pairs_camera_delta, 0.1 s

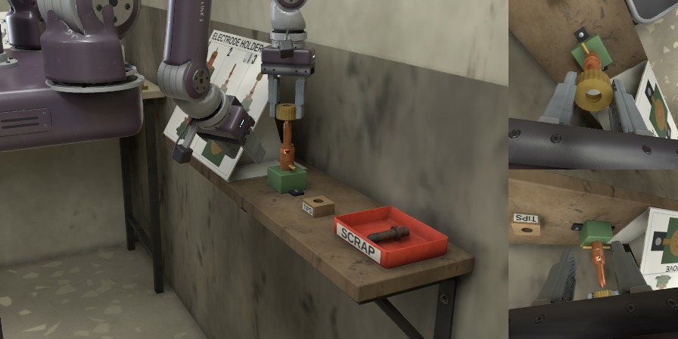R -16 -32 1127, 41 48 78, -82 -18 54, 45. L 64 -114 1217, -1 95 32, -96 -9 26, 41. Base. Camera 438, 0 -95 -32

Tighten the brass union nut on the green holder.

R: position x=+0 y=+0 z=+0 | L: position x=+0 y=+14 z=+5 rotation rx=-0.1 ry=-21.6 rz=-7.9 grip=-40 | base forward=+0 left=+0 turn_left=+0.0
